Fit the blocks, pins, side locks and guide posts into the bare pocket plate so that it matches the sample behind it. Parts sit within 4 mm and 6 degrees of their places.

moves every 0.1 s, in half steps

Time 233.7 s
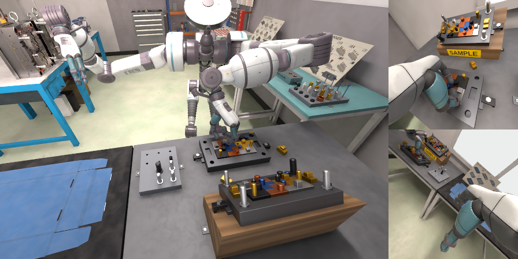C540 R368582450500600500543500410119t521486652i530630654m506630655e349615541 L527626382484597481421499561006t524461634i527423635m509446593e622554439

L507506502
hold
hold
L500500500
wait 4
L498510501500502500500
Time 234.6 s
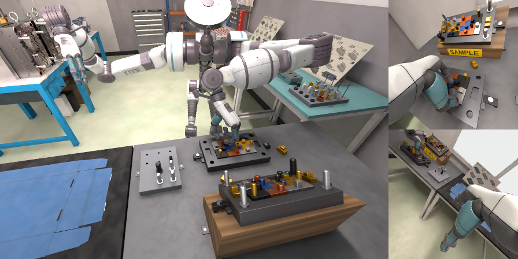C540 R368582450500600500543500410119t521486652i530630654m506630655e349614541 L527627383484597481421499561006t524461634i527423635m509446593e623555440

L495522504
L497526503
L498520501
L500514500e502502499
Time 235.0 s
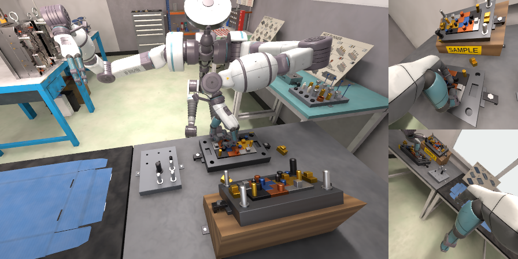C540 R368582450500600500543500410119t521486652i530630654m506630655e349614541 L527631383484597481421499562006t524461634i527423635m509446593e623557439

L500510500e500498500
hold
L500504500
hold
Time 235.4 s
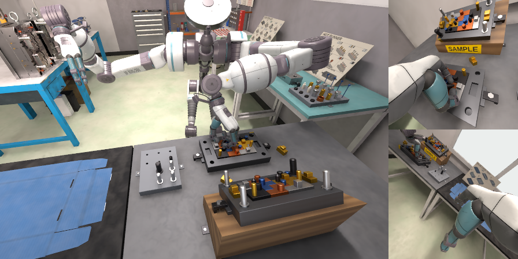C540 R368582450500600500543500410119t521486652i530630654m506630655e349615541 L527633383484597481422499562006t524461634i527423635m509446593e622557439

hold
hold
Lt500496499i500503500
Lt500495499i500504500
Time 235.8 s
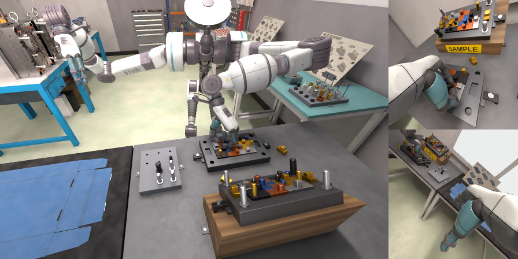C540 R368582450500600500543500410119t521486652i530630654m506630655e349615541 L527633383484597481421499562004t524459633i527424635m509446593e622557439

Li500505501
Lt500497500i500499500
hold
Lt500498500
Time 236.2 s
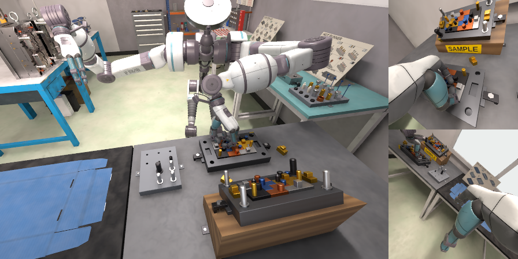C540 R368582450500600500543500410119t521486652i530630654m506630655e349615541 L527633383484597481422499562000t524455633i527424635m509446593e622557439

Lt500497500
hold
Lt500497500
Lt500497500
hold
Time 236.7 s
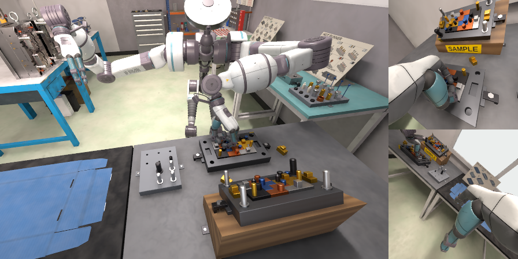C540 R368582450500600500543500410119t521486652i530630654m506630655e349615541 L527633383484597481421499562000t525451633i527423635m509446593e622557439

Lt500497500
Lt500502500i500501500
Lt500500499i500503499m500500498
Lm500501496
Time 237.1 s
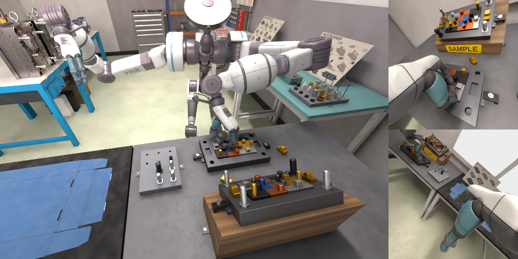C540 R368582450500600500543500410119t521486652i530630654m506630655e349615541 L527633383484597481421499562000t525451633i527424635m509446592e622557439

hold
Lm500500496
Lm500500496
hold
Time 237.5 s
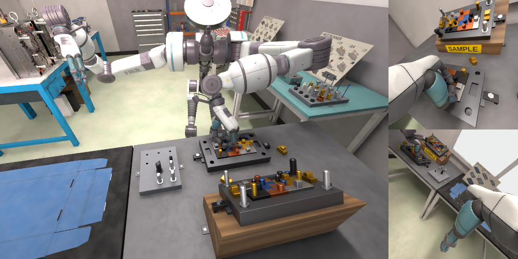C540 R368582450500600500543500410119t521486652i530630654m506630655e349615541 L527633383484597481421499562000t525450632i527425635m509446586e622557439

Lm500499497
hold
Lm500499498
Lt500499500
Li500502499m500500499
L498498501m500500499
L497496499
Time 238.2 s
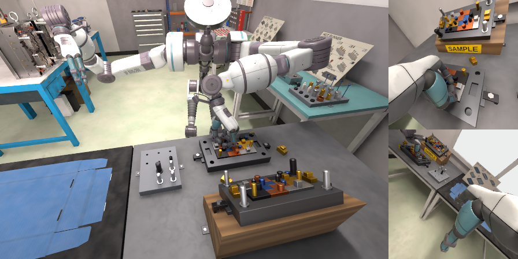C540 R368582450500600500543500410119t521486652i530630654m506630655e349615541 L527633383484597481421499562000t525450632i527425635m509445583e622557439

L497494497m500500499
L496492493
L493488492i500501500m500500501
L492484488i500501500
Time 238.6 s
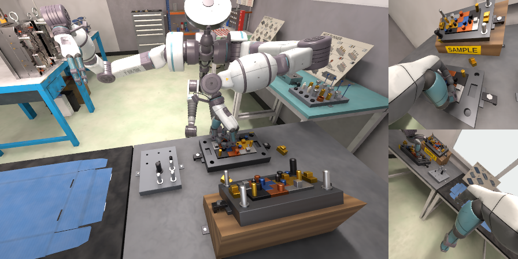C540 R368582451500600500543500410119t521486652i530630654m506630655e349615541 L526631382484597481421499562000t524450632i527427634m509445583e622556438

L489482485t501499500i500501500m500500501
L492482488t501498499i500502499m500500498
L496482493t501498499m500500497
L499486498t500497499i500502499m500500497
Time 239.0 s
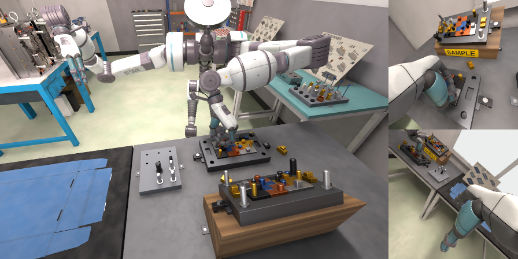C540 R368582450500600500543500410119t521486652i530630654m506630655e349614541 L524627380484597481421499562000t525448632i527428634m509445582e620555438

Lt500500502i500500502m500501511
Lt499501502i500502502
Li500503501
Li501505500
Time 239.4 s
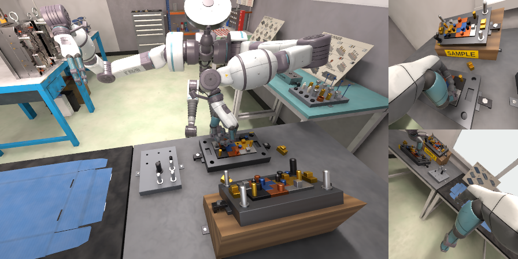C540 R368582450500600500543500410119t521486652i530630654m506630655e349615541 L524626380484597481421499562000t524449633i527430635m509446592e620555438

L501500502i501505500
Lt500498499i500501499
Lt501497499i500501499m500500498
Lm500500497
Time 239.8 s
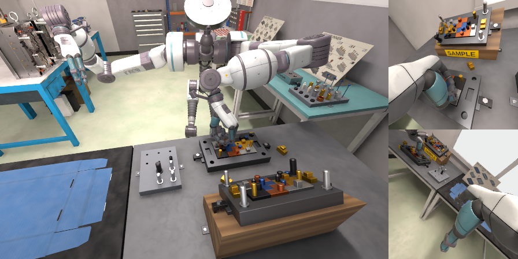C540 R368582450500600500543500410119t521486652i530630654m506630655e349615541 L525626380484597481421499562000t524448633i527432635m509446591e620555438

L500494500t500500499i500500499
L500486500t500507500i499495500m500500501
L503476501t500513502i499491500m500500503
L506470500t500512500i499491500
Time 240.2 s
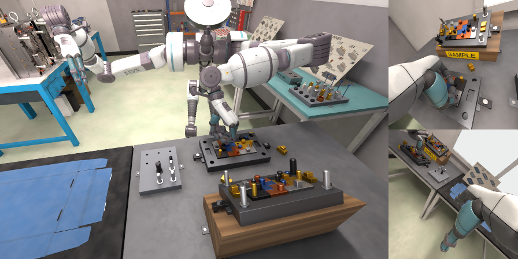C540 R368582450500600500543500410119t521486652i530630654m506630655e349615541 L525623380484597481421499562001t524457634i527425635m509446592e621554439

L518468503
L532470506
L546476510e543484528
L554482509
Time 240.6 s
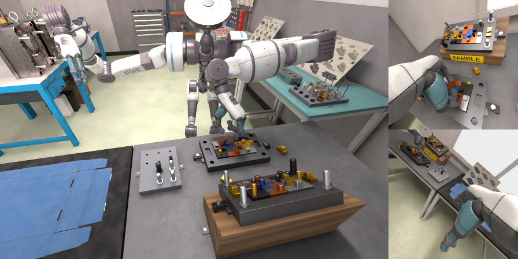C540 R368582450500600500543500410119t521486652i530630654m506630655e349615541 L532617382484597481421499562008t524462633i526421635m509446593e626551443

L552490510
L543498509
L525502504
L511502501
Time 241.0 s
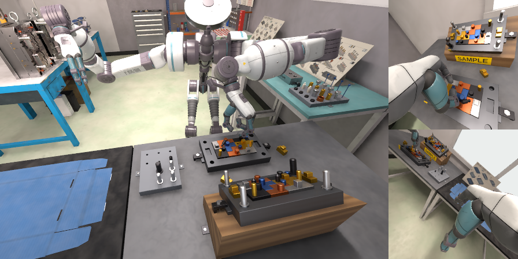C540 R368582450500600500543500410119t521486652i530630654m506630655e349615541 L540616383484597481422499562008t524462633i526421635m509446593e635552447

hold
hold
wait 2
Lt500503504i499496505
Lt501514514i497483515
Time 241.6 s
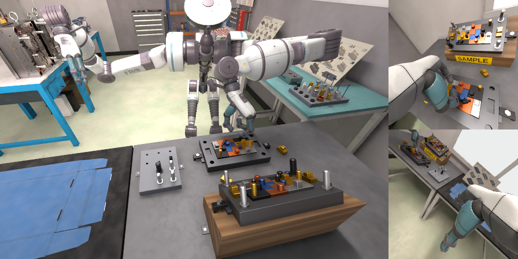C540 R368582450500600500543500410119t521486652i530630654m506630655e349615541 L540617383484597481421499562009t524463634i526420636m509446593e635552447

Lt500532520i496464519
Lt498544514i497459511
Lt500534505i499469501
Lt498519499i500485498
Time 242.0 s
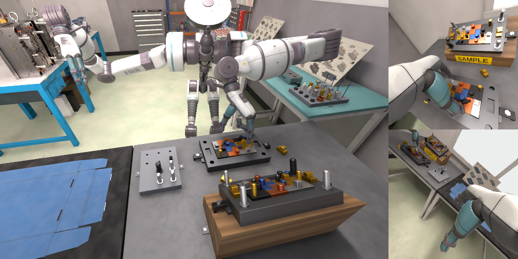C540 R368582450500600500543500410119t521486652i530630654m506630655e349615541 L540617383484597481421499562074t523505653i522376654m509446593e635552447

Lt498508499
Lt498504499
hold
Lt500498501i500501501
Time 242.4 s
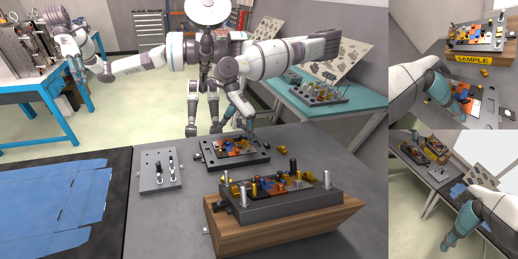C540 R368582450500600500543500410119t521486652i530630654m506630655e349615541 L540616383484597481421499562085t521514652i522370653m509446593e635552447

L500498500t500494501i500504501
L498496501499500498500t500492501i500507501
L498496501t500491500i500509501
L496494499501500496500t500490500i500510501
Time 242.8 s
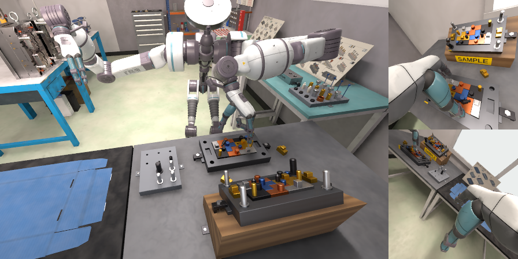C540 R368582450500600500543500410119t521486652i530630654m506630655e349615541 L540616383485597481421500562072t522505653i522378654m509446593e634551447

L496492499500502494500t500489500i500510500
L496492501500502494500t500489500i500510500
L496492501499500492500t500489500i500510500
L494492502499500492500t500489500i500510500e479482494
